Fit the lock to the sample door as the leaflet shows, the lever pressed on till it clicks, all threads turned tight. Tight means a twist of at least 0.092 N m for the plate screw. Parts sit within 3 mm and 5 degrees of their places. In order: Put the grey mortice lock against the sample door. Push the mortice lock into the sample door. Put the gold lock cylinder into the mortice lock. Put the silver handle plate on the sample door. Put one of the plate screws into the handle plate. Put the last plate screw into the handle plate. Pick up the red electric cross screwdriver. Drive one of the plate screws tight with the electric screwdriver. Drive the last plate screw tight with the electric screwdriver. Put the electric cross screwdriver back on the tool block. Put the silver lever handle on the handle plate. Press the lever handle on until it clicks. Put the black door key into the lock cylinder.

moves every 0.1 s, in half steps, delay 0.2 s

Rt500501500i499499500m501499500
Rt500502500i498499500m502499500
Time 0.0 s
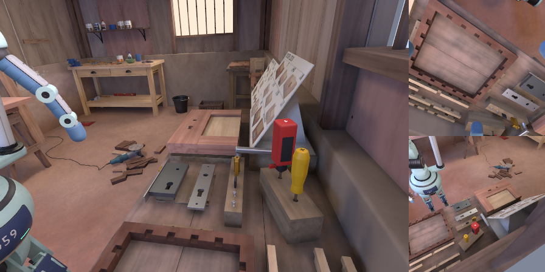C525 R443526301499600500512500599142t500418647i571541647m429541647e371445345

Rt500520506i497499500
Rt500528507i497498500m503499500
Rt500528506m503498500
Rt500528503m504498500
Rt500521500m504498500
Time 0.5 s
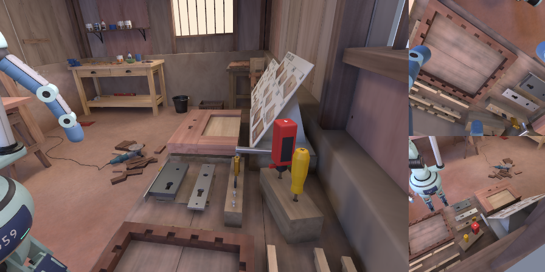C525 R443526301499600500512500599128t500440653i567539647m432539647e371445345

Rt500516499m504497500
Rt500509498m505497500
Rt500508498m505497500
Rt500508497
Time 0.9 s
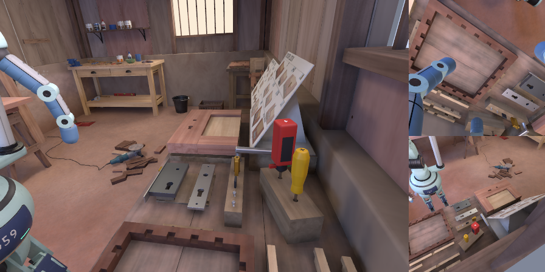C525 R443526301499600500512500599108t500463654i566538647m437537647e371445345

Rt500508496
Rt500508496
Rt500506497
R503504510500504500500t500503498
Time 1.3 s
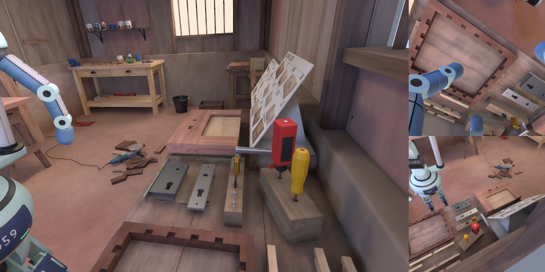C525 R443526301499600500512500599098t500473650i566538647m442534647e371445345

R506512524500512500500
R510522540500518500500
R511528554500524500500
R513532564500530500500
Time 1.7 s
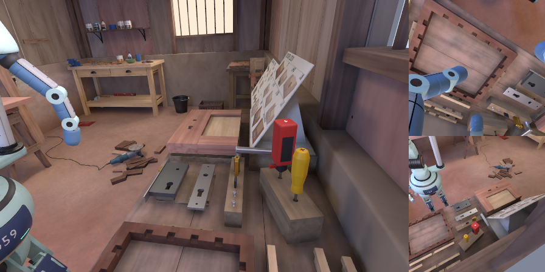C525 R443527304499600500518500598094t500479647i566538647m442534647e370444346

R517538571501534498500
R517540576503534499500
R516540578503534499500
R516540578501536498500
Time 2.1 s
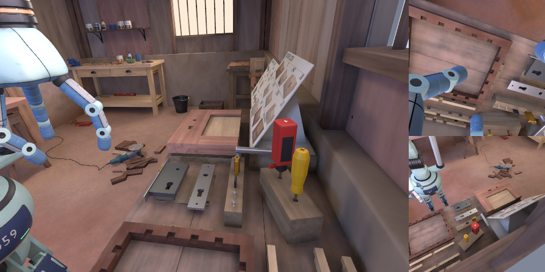C525 R447535319499600500540501592094t500479647i567538647m442534647e370444348

R517538576500536500500
R517540576502536501500
R517542576503536499500
R516540578503536499500
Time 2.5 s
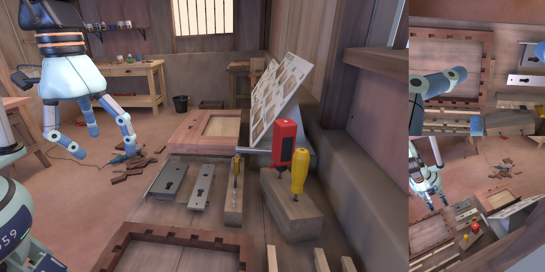C525 R451544335499600499563501578094t500479647i567538647m442534647e372445349

R516540578503536499500
R517540576503536499500
R517540576503536499500
R516540578503536499500
